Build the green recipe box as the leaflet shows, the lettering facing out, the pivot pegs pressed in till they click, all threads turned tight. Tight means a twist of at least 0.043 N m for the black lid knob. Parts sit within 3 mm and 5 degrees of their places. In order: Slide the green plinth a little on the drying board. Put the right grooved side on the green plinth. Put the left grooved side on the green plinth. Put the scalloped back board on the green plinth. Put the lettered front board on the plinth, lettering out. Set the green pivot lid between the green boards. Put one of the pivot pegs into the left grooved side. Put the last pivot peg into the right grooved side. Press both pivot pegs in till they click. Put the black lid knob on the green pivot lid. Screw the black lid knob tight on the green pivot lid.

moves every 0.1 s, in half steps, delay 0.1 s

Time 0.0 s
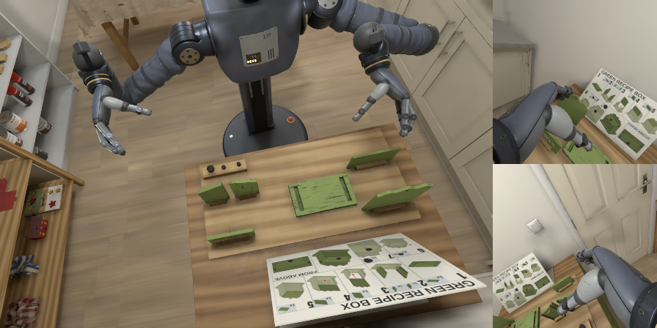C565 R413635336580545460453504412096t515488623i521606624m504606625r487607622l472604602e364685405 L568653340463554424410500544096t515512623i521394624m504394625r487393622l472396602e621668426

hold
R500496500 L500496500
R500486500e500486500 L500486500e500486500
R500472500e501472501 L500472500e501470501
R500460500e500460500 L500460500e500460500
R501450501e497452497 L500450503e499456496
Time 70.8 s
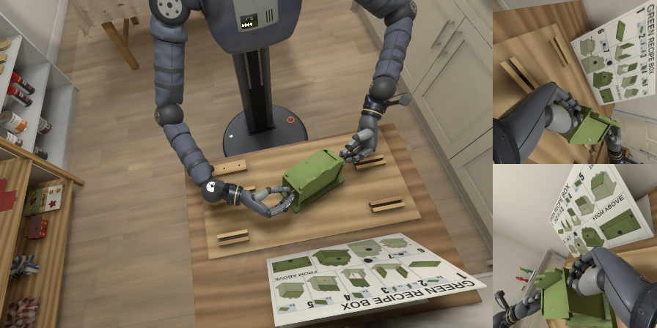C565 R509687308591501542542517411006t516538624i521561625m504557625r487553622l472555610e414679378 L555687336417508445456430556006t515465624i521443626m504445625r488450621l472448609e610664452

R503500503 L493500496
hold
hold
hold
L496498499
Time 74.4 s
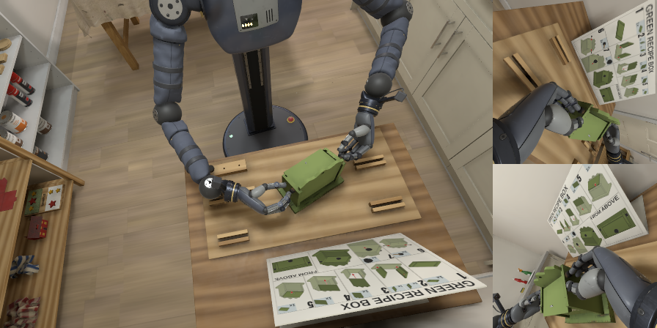C565 R507688310592501540539517410015t515531624i521560625m504562625r487563622l472565610e411680381 L553686338418509444454430555014t515469624i521441624m504438625r488438621l472435609e608666454

R520500517t500496500i500510502m500504500r500504500l500504500 L480496495t500504500i500487503m500496500r500495500l500496500
R514500514t500487500i500520501m500513500r500511500l500511500 L484496499t500513500i501476502m500487500r500488500l500489500
R504502510i500522501r500511500l501511500 L492496503t500520500i501467500m500480500r500485501l500481500
R489502500499494501500i500520500r500508500l500508500 L504500507t500525500i500457497m500476500r500481501l500477498
R470502488494494503500i500508500 L520500511499502499500t500526500i500469496m500475500r500477500l500477495
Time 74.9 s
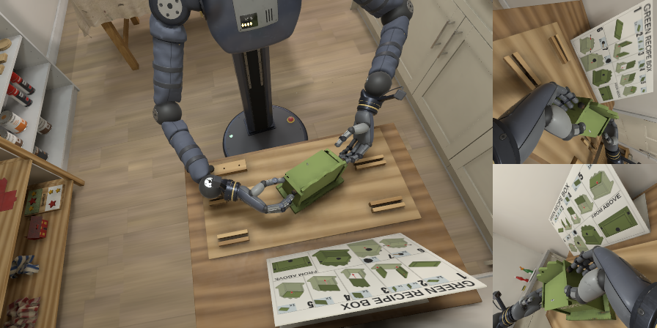C565 R507688312591501542541517411042t515520624i521580626m504574625r487573622l473576610e412680381 L552685339417508444455430556052t515484625i521414626m504421625r488424622l472419610e609665455

R459500491485490507500i500496500 L519500513494504492500t501523498i500485498m500477500r500474500l500481493
R459500502472484512500i500492500 L510500510491506486500t501515498i500499501r500481499
R459500510461478515500i500493500 L501500504491506483500l500495497
R462502516456474516500i500496500 L497502500491506480500e504494496
R466502517456472516500 L496504499490508479500r500499500
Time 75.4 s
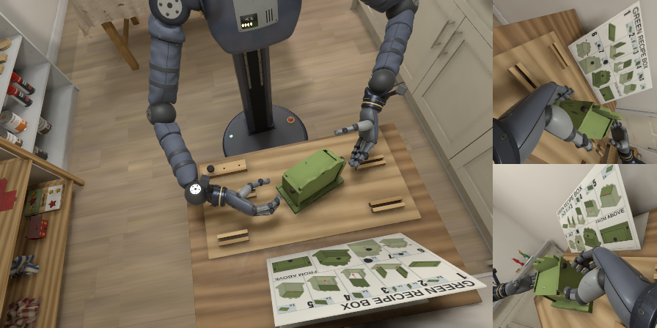C565 R496689312583520552553501415043t515518624i521576626m504575625r487575622l472578610e408677378 L555686341416514447451439562096t515512623i521394624m504394626r488394622l472397603e611661457

R468502519458472517500e479476482 L497502497488508480500m500499500
R465502522458470515500e477476483 L496502499488506480500
R463502523456468513500 L496502499488506477500
R463504523456466513500 L496502499488508477500
R463504523458466515500 L496502499490508479500
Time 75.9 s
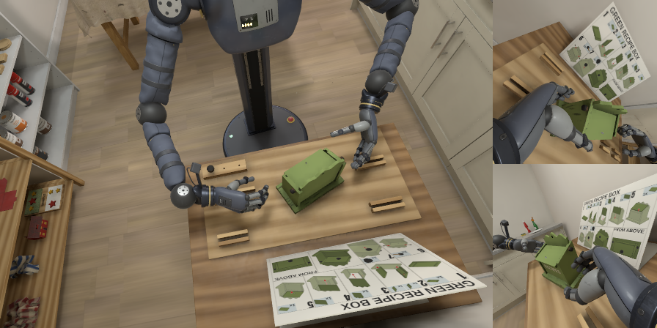C565 R486691318562554557575479438042t515518624i521575626m504575625r487575622l472578610e402671375 L554687341417526451445456571096t516513623i521394624m504394626r488393622l473398604e611662456

R463504523459466513500 L496502499490506479500
R465504524461466512500 L496502499487506479500
R463504523462464510500 L496502499487508479500
R462504524462460510500 L496502499490508479500
R461506526462458510500 L496502499490506479500
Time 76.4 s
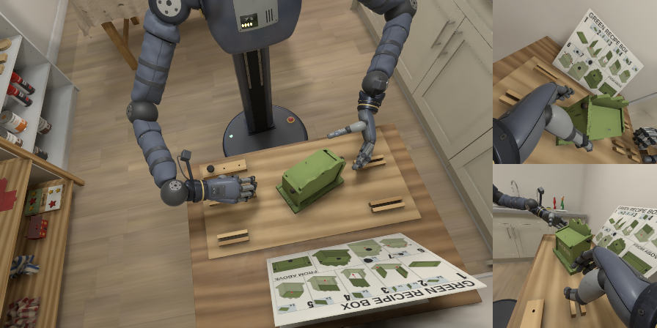C565 R475693324537580547593471476042t515518624i521575626m504575625r487575622l472578610e397667373 L553688341420537453443476579096t516513623i521394624m504394626r488393622l473398604e611663456

R461506529463458509500 L494504500488506477500
R461506529466458506500 L494504500488508477500
R461506526468458507500 L494502500488508480500
R459508527470456507500 L494504497491506483500
R458510529472454506500 L490506496493504487500
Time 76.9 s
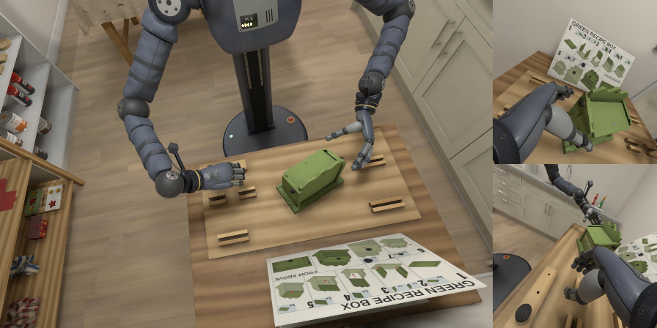C565 R463696330515595528595479523042t515518624i521575626m504575625r487575622l472578610e392663373 L552689340425548454446496584096t516513623i521394624m504394626r488393622l473398604e610664456

R454510530472452506500 L487508493494502492500
R454508530475450506500 L483512492
R454508530479450504500 L480512489
R456512527482452504500e476480507 L481512487
R459518524486458503500 L487510490
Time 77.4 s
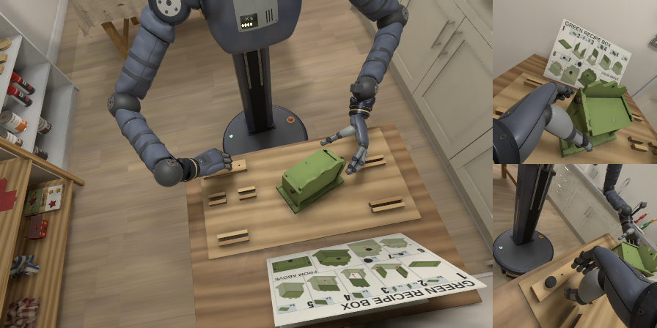C565 R450699338502600508575493566042t515518624i521575626m504575625r487575622l472578610e386659375 L548692338427550454447501585096t516513623i521394624m504394626r488393622l473398604e606669454

R466522520489464503500 L491506494
R480526514493478501500 L496502499
R492524506497490500500
R499516501
R500506500
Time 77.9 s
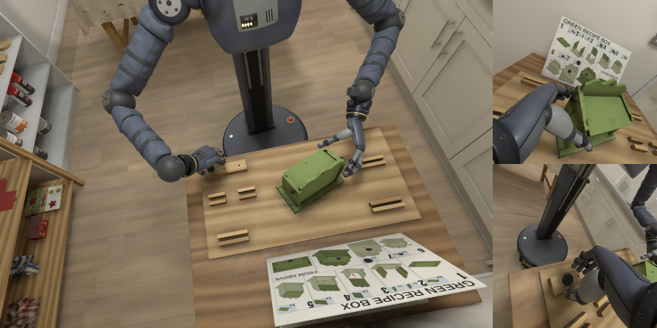C565 R444705341500600500558500582042t515518624i521575626m504575625r487575622l472578610e382657377 L546693337427550454447501585096t516513623i521394624m504394626r488393622l473398604e604671452

L500500500
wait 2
R500506500t500505500i500494500m500495500r500495500l500497500 L500500500499500499500t499495501i500505501m500505499r500505500l500505503
R499512499 L500500500499502499500
R497516500i500494500m500495500r500495500l500497500 Lt500497501i500503501m500505500r500505500l500505502
R499518501t500504500i500494500m500495500r500495500l500496500 L500500500500500500500t500493500i500506500m500506500r500505500l500505502
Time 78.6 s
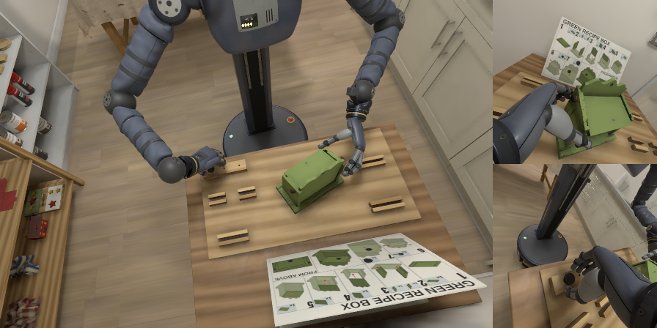C565 R444706341500600500558500582034t515522624i521571626m504571625r487572622l472575610e383657377 L546693337427550454447502585095t515509624i521399625m504398625r488398622l473403606e604671452

R500512503t500504500i500494500m500495500r500495500 Lm500506500r500505500l500505502
R500506500t500504500i500494500m500495500r500495500l501495500 Lt500495500m500505500r500505500l499506501
Rt500504500i500494500m500495500r500495500l501495500 Lt500495500i500498500m500506500r500505500
R500500500t500505500i500493500m500495500r500495500l500494500 Lt500494500m500501500r500505500l500504500
Rt500499500i500499499m500495500r500494500l500494500 Lt500498500i500502500r500505500l500501500
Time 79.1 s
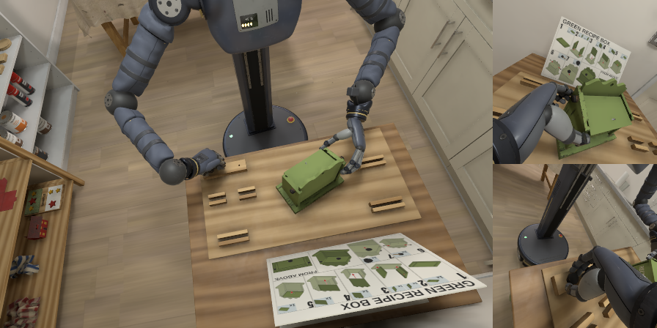C565 R444709341500600500558500582022t515526625i521563626m504564625r487564622l473569610e383658378 L546694337427550454447502585083t515502624i521403625m504405625r488405622l473414609e604671452

Rt500503500i500496499m500499500r500493500l500492499 Lt500494501i500506501m500503501l500494499
R500498500t501509498i500494498m501499499l500492499 Lt501489501i500508501m500506500
R500494500t501515496i500492498m501499499 Lt501484501i500508501m500506500
R503484500497500500500t501515496m500497499l500497500 Lm500506500
R510474501497496500500t501515496i499490497m500495498r500498500l500498500 Li500508501m500506500
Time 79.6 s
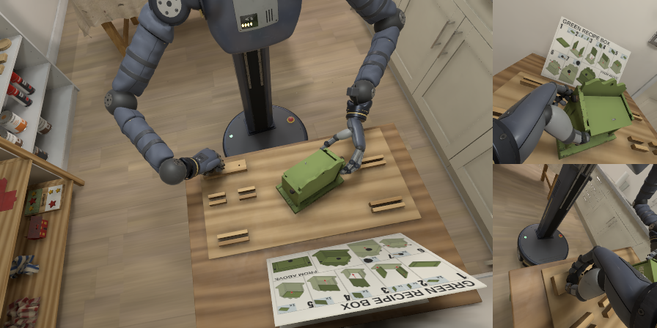C565 R444709341500600500558500582019t515527625i521561626m504562626r487556622l472558609e383658378 L546694337427550454447502585080t515499624i521405626m504405625r488410622l472409608e604671452

R530468504494484500500
R552468504489470500500
R572470503483458500500e546500453
R583472503479450502500t502515496e553480437
R586470503480448503500i499489497e559470431
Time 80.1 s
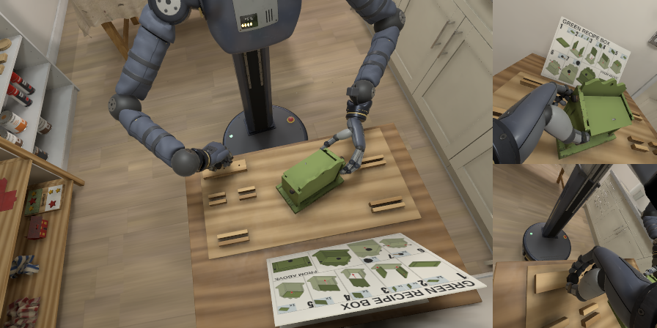C565 R454701341501600491540508591019t515528624i521561626m504562626r487554622l472556609e389658371 L546694337427550454447502585079t515499624i521405626m504405625r488410622l472408608e604671452

R585468502480446503500e564462431
R583468500480446503500e570452431
R582468499482446504500e574440433
R583468498483448506500e584436437
R586466495483448506500e593434445
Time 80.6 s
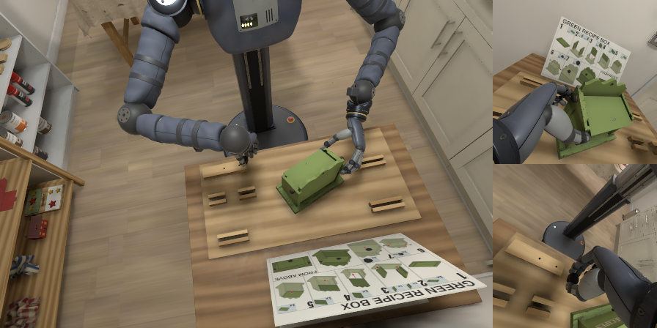C565 R477693341506596474490526596019t515528624i521561626m504562626r487554622l472556609e407646353 L546694337427550454447502585079t515499624i521405626m504405625r488410622l472408608e604671452

R589464492485446507500e603424452
R593464490487444510500e611424463
R603466489490442510500e626426477
R609468486493442510500e631422491
R602476485496448510500e623436506
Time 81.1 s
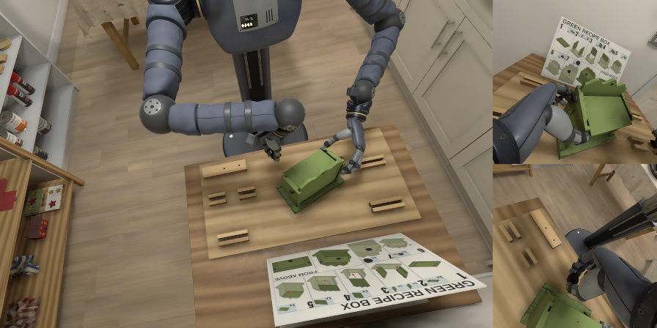C565 R503683338514593467442535574019t515528624i521560626m504562626r487554622l472556609e437626341 L546694337427550454447502585079t515499624i521405626m504405625r488410622l472408608e604671452

R586488486497458509500e602468516
R558500489500472506500
R528510491500486503500
R508510494
R501506499t503516496m500494498
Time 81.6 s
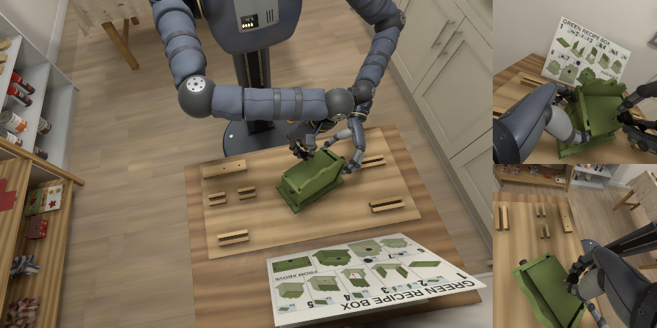C565 R523681335517594471419531550019t515528624i521560626m504562626r487554622l472556609e460618344 L546694337427550454447502585079t515499624i521405626m504405625r488410622l472408608e604671452

hold
hold
hold
hold
R497502497
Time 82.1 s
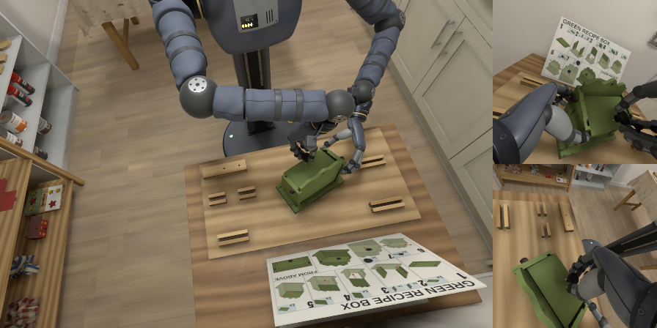C565 R523682335518594471419531550018t516528625i521561627m503562626r487554622l472556609e461619344 L546694337427550454447502585079t515499624i521405626m504405625r488410622l472408608e604671452

R496504496
R496506496499500501500
R497508497
R500508497
R500508497
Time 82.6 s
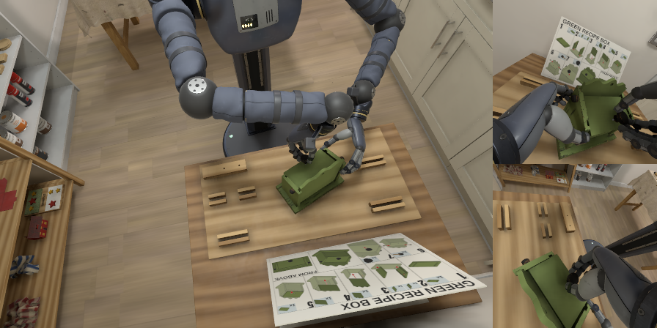C565 R522683334517594470419531550018t516528625i521561627m503562626r487554622l472556609e460619344 L546694337427550454447502585079t515499624i521405626m504405625r488410622l472408608e604671452

R500508497
R501508499501506499500
R500504500506528491500 Lt499485501i499508501m501506500
R499502501511556483500
R500502500515578476500e456522491
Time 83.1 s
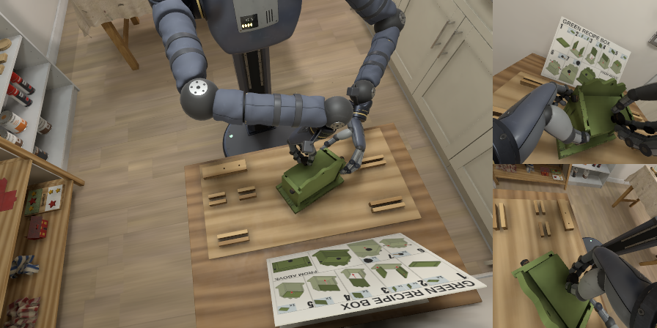C565 R522685333517594470424532557018t516528625i521561626m503562626r487554622l472556609e460621344 L546694337427550454447502585079t515499625i521405626m504405625r488410622l472408608e604671452

R499502501518592473500
R500504503518598470500
R500502503519598469500e415538495
R499502501519598469500
R501502501519598469500 L500500500
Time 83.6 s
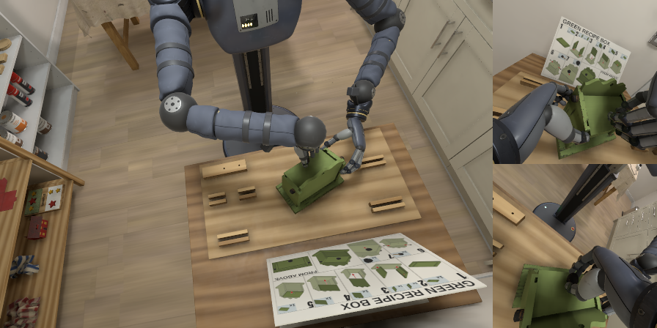C565 R523685334516594471501529596018t516528625i521560626m503562625r487554622l472556609e443629342 L546693337427550454447501585079t514499625i521405626m504405625r488410622l472408608e604671452

R501502501519598469500e408530511
R501502501518598470500t501516496
R501502501518598470500
R501502501519596469500e432558535
R503502500518592470500e450578543
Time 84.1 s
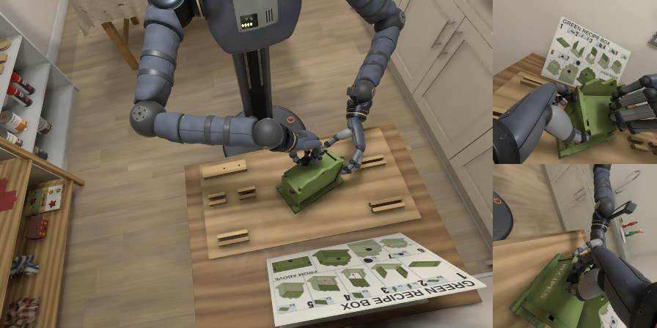C565 R523685334517595472582502557018t515528625i521560626m503562625r487554622l472556609e420637345 L546693337427550454447501585079t514499625i521405626m504405625r488410622l472408608e604671452

R501502499517588472500
R503502500517588474500
R503502500517592474500
R503500497517596472500 Lt501486500
R503500497518598470500
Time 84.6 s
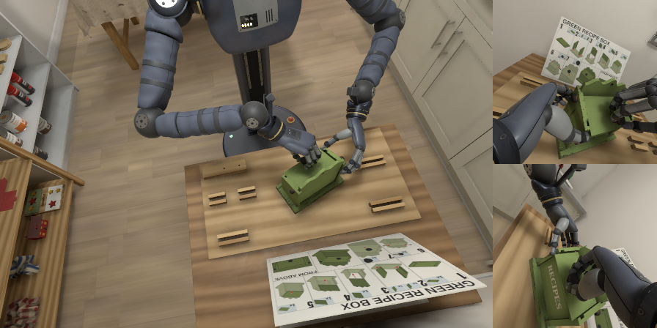C565 R524685334519595474594475476018t514528625i521560626m503562626r487554622l472556609e413658357 L546693337427550454447501585079t514499625i521405626m504405625r488410622l472408608e604671452

R501500496518600470500
R500500497517600472500
R500502497518600473500
R500502497519600472500
R500500497517594474500e608526550
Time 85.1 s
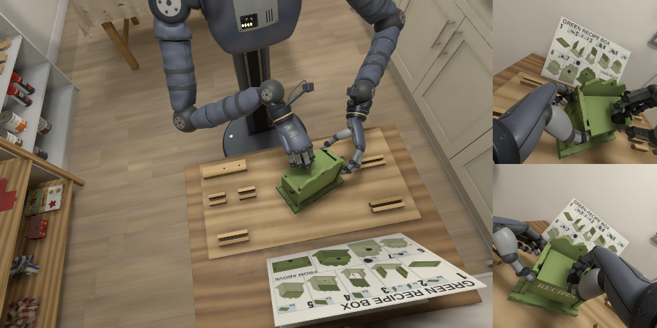C565 R524685334521594472529467410018t515528625i521560626m503562625r487554622l472556609e433681376 L546693337427550454447502585079t515499624i521405626m504405625r488410622l472408608e604671452

R499502499515580479500e592506532
R500502500511554486500e561496512
R500502500504526496500
hold
hold
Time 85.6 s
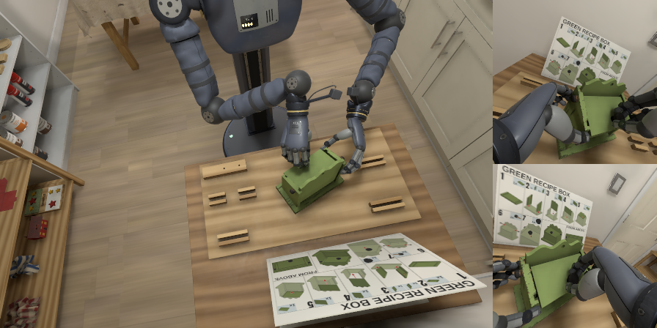C565 R524685333520593471467478408018t515528625i521560626m503562625r487554622l472556609e452684383 L546694337427550454447501585079t515499624i521405626m504405625r488410622l472408608e604671452

Rt502515496m501496498
R500502500501498501500t501507498i500495498m500498499
R500502500500496503500t500499500i500501500m499500500
R500502500499492501500t500498500i500502500m500501500r500502500l500502500
R501500501497486503500t500498500i500503500m500503500r500504500l500504500
R500500503494466511500t500497500i500504500m500504500r500505500l500505500
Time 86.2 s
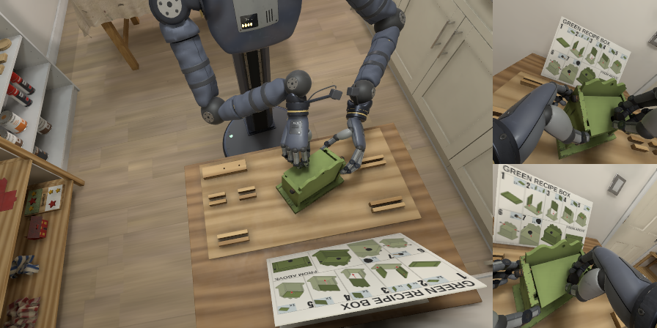C565 R524685333520593471470478407021t515526625i521562626m503563626r487554622l472556609e451684383 L546694337427550454447502585079t515499624i521405626m504405625r488410622l472408608e604671452

R501500501489442517500t500493500i500511499m500508500r500509499l499512500e433490468
R499500501483422523500t500496500m501507500r500514500l500512501
R499498501482410527500t500499500i500506500r500513500l500511500
R500500503482404530500i500501500l501506500e396450440
R500500503481402528500
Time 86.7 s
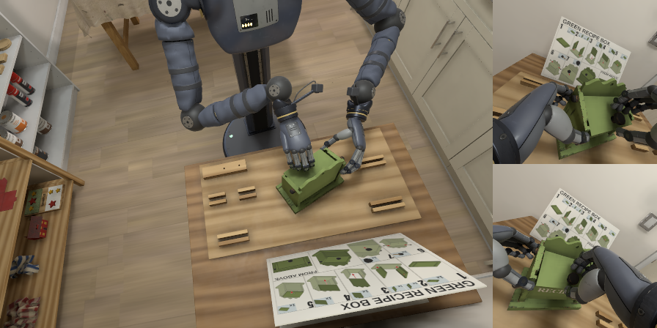C565 R524685333519594472528467410037t515520625i521573626m504571625r487570622l472571609e433680375 L546693337427550454447502585079t515499624i521405626m504405625r488410622l472408608e604671452

R499500504482402527500
R499498504483402528500
R497498503482402530500
R497498500482402527500
R499498499483406526500
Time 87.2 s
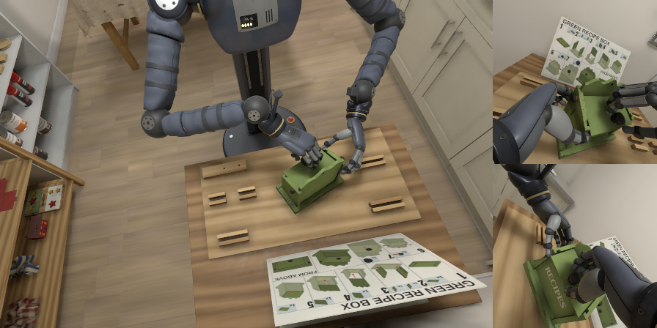C565 R524686335518595473594475475036t515521625i521572626m504572625r487573621l472574609e413658357 L546693337427550454447502585079t515499624i521405626m504405625r488410622l472408608e604671452

R497498497485412524500
R499498499485414524500
R499498499485412527500
R500498500483410528500
R500498500482406527500e578466478
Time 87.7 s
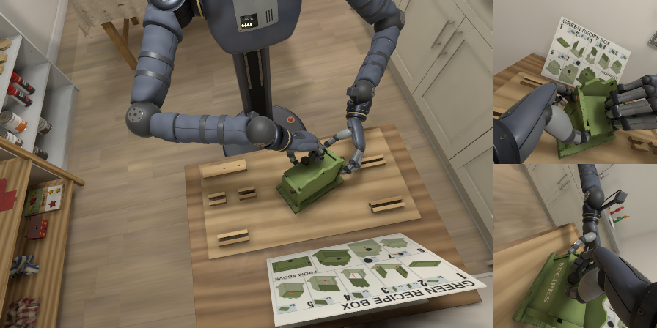C565 R523686334517595473583501556036t515521625i521572626m504572625r487573621l472574609e419638346 L546693337427550454447502585079t515499624i521405626m504405625r488410622l472408608e604671452

R499498499481402528500
R499498499482402530500
R499500499482404530500
R499500499481404528500e591460499
R500500497479402530500e582450505
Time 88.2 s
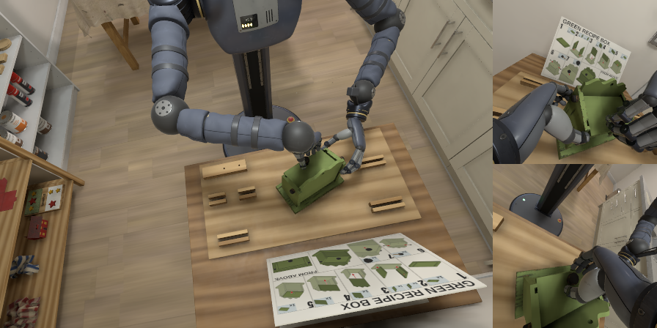C565 R523685334517594472505527596036t515521625i521572626m504572625r487573621l472574609e441630342 L546694337427550454447502585079t515499624i521405626m504405625r488410622l472408608e604671452

R500498497479402530500
R500498497481410528500e568464511
R500500497485422524500 Li501508501m499506500
R500500497489446517500
R500500500494476509500
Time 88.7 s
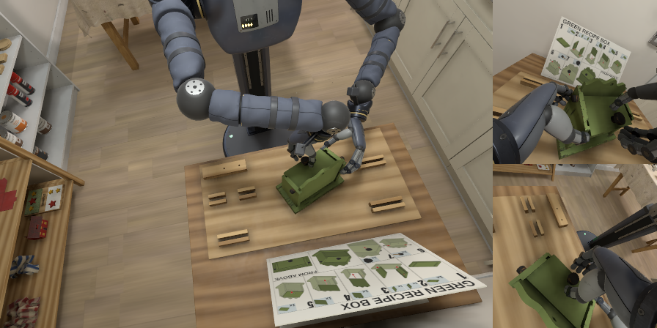C565 R523685333517594470426532559036t515521625i521572626m504572625r487573621l472574609e460619344 L546694337427550454447502585079t515499624i521405626m504405625r488410622l472408608e604671452

hold
R500500500500500500500
hold
hold
R501496501501498499500t500507500i500494500m500495500r500495500l500495500
R503494503501496499500
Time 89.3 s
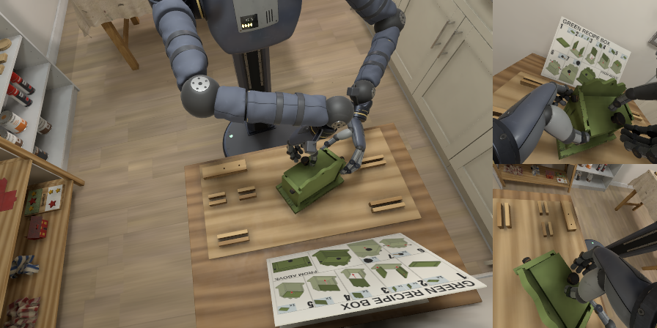C565 R523685333517594470419531550036t515521625i521572626m504572625r487573621l472574609e462618345 L546694337427550454447502585079t515499624i521405626m503405625r488410622l472408608e604671452

R501496501t500507500i500494500m500495500r500495500l500495500
R500500500501506499500t500506500i500494500m500495500r500495500l500495500
R500500500506530491500t500505500i500494500m500495500r500495500l500495500
R500500500511558483500t500500499i500499500m500494500r500495500l500495500
R500502500515580476500t501505498i500497499m500499499r500494500l500494500e455522489
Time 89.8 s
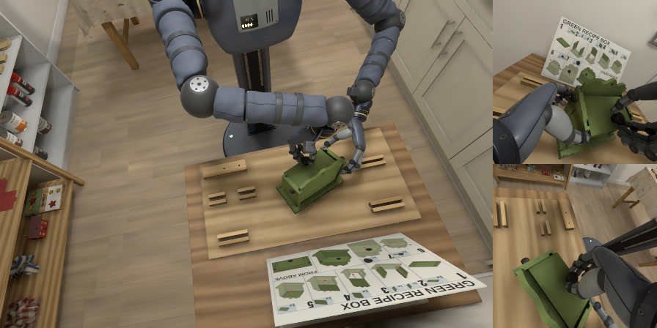C565 R523684333518594471424532556021t515529625i521564626m504564626r487564621l472566609e460619344 L546694337427550454447502585079t515499624i521405626m503405625r488410622l472408608e604671452

R500502500518592470500t501509498i500495499
R499500501519596469500
R499500501518598470500m500499499e414534494
R501500501519598472500i499495498m500498499
R501500501518598470500t501507498e410528504
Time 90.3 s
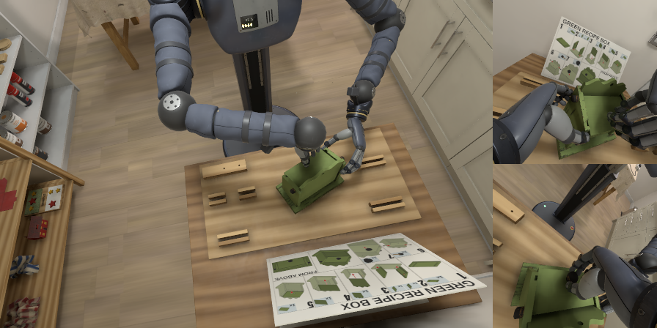C565 R523685333518594471501529596020t515530625i522564626m504565625r487559621l472560609e443627342 L546693337427550454447502585079t515499624i521405626m503405625r488410622l472408608e604671452

R500502503518598470500
R500500503519596469500
R501500501518592470500
R503500503517590472500e437534522 Li499509501m501507500
R504500504518588473500e452576537
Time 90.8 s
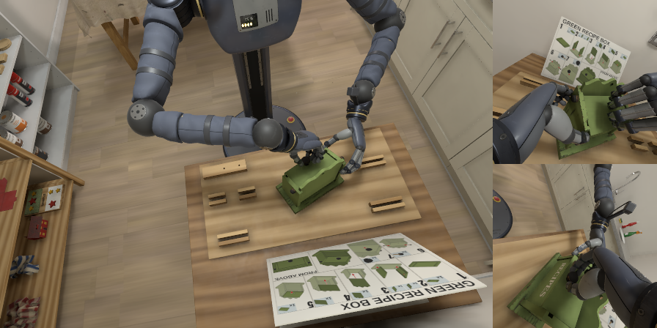C565 R523685334517594471581503558020t515529625i521564626m504564625r487558621l472560609e420635345 L546693337427550454447502585079t515499624i521405626m503405625r488410622l472408608e604671452

R503500503518588473500e471612555
R501500499517592472500
R501500499518598470500
R503498500518600470500
R503498500518600470500
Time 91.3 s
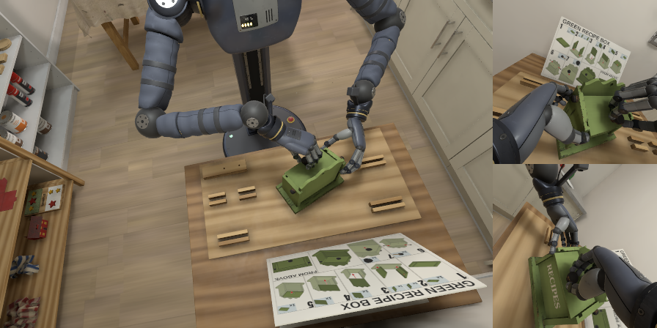C565 R524685334518594472594475477020t515529625i521564626m504564625r487558621l472560609e413659358 L546693337427550454447502585079t514499624i521405626m504405625r488410622l472408608e604671452

R501500499519600472500
R501502499519600472500e594574564
R501502499518600473500e604552551
R501500499518600473500
R501500501518592476500e609522545
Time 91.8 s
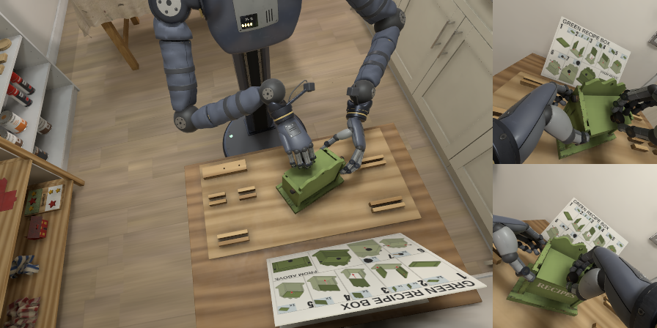C565 R524685334519594472528467410020t514529625i521564626m504564625r487558621l472560609e433680375 L546693337427550454447502585079t515499624i521405626m504405625r488410622l472408608e604671452

R501502501515580479500e592506532
R501502501511556486500e561496512
hold
R499500501
hold
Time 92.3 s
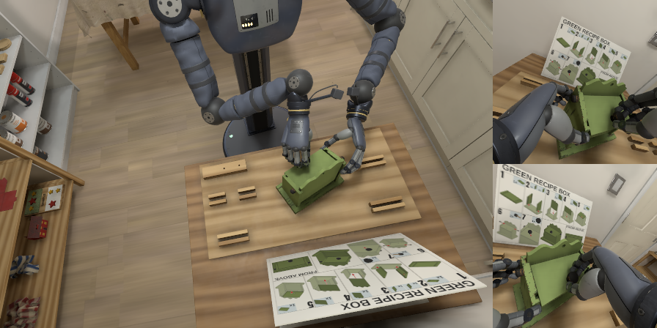C565 R524685334519594471468478408020t514529625i521564626m504564625r487558621l472560609e452683382 L546694337427550454447501585079t515499624i521405626m504405625r488410622l472408608e604671452

hold
Rm500499500
Rt501503499i500498499
R500500500500498500500t500499500i500501500m500500499
R500500500499494501500t500498500i500501500m500502500r500502500l500502500
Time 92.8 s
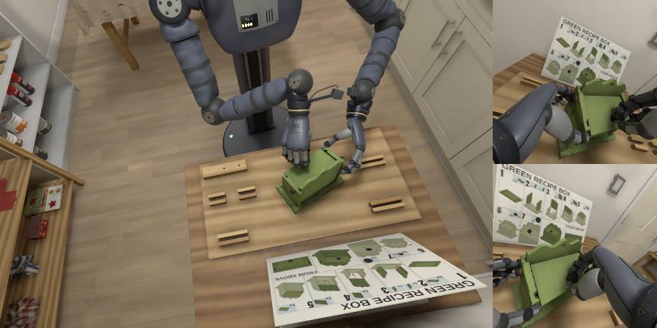C565 R524685334518594471468478408021t515529624i521565625m504564625r487558621l472560609e452683382 L546694337427550454447502585079t515499624i521405626m504405625r488410622l472408608e604671452

R500500500499488504500t500497500i500503500m500503500r500504500l500504500
R500500500494466511500t500496500i500504500m500504500r500505500l500505500
R500500500489442517500t500494500i500506500m500506500r500511500l500510500
R497500500485422521500m500504500r500510500l500510500e408480457
R499500501482410527500l500508500
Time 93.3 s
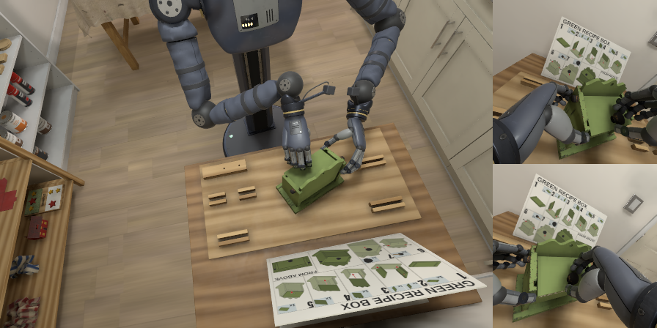C565 R524685334518594472494472404031t514524625i521569626m504569625r487565621l472566609e444682379 L547694337427550454447502585079t515499624i521405626m504405625r488410622l472408608e604671452

R499500501482404530500t501499500
R499500501483402528500e400434439
R499498501482402527500
R499498501482402527500
R499500501483404528500
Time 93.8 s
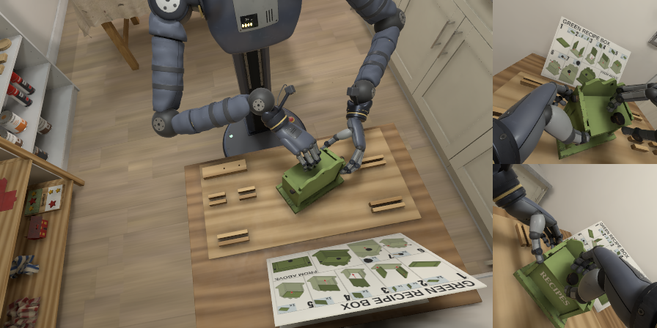C565 R524685334517594471575468442035t515521625i521572626m504571625r487572621l472574609e419668363 L546694337427550454447502585079t515499624i521405626m504405625r488410622l472408608e604671452

R499500499485406527500 Lt502485501i500508501m500506500
R499498499486412526500
R500496497486416523500
R500498497485416524500
R499498499483414526500
